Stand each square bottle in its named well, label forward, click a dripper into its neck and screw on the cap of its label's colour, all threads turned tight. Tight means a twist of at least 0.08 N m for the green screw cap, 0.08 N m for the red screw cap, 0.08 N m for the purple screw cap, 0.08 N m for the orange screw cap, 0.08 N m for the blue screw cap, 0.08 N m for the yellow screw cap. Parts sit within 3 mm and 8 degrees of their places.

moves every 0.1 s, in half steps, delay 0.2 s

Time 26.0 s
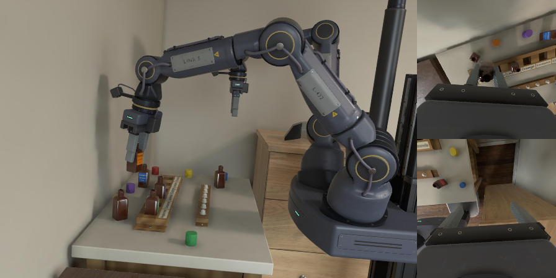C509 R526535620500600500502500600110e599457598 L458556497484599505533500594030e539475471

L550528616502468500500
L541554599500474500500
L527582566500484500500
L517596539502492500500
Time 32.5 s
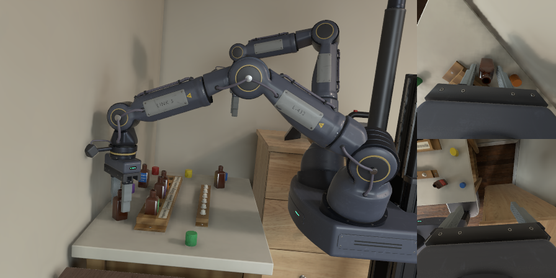C509 R526535620500600500502500600110e599457598 L450586481500600500437500578046e523498473

L502498498500500500500
hold
hold
hold
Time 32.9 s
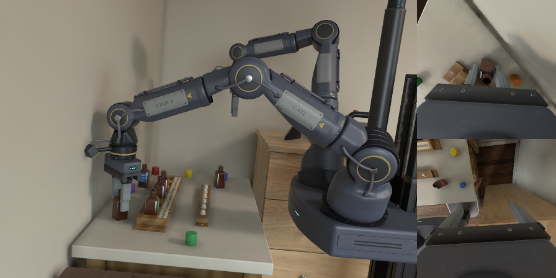C509 R526535620500600500502500600110e599457598 L450586481500600500437500578031e523498473

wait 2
L502484498
L502464500
L503430508500502500500
L507406521500504500500
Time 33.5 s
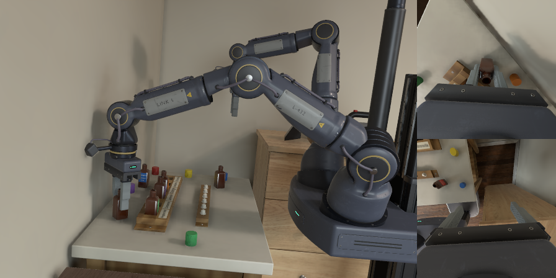C509 R526535619500600500502500600110e599457598 L450583481500600500437500578030e523496473

L515398549500510500500
L524410580500516500500
L532446609500524500500
L537474625500530500500
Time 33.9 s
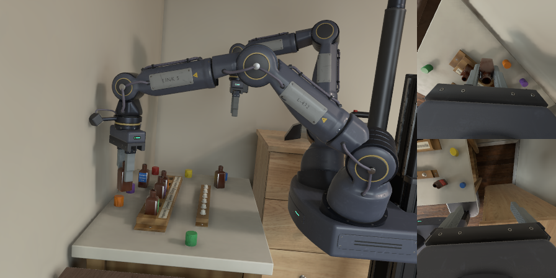C509 R526535619500600500502500600110e599457598 L453564490500600500443500582030e528489476

L539494629500536500500
L540498635500540500500
L540500637500542500500
L538498635502540500500
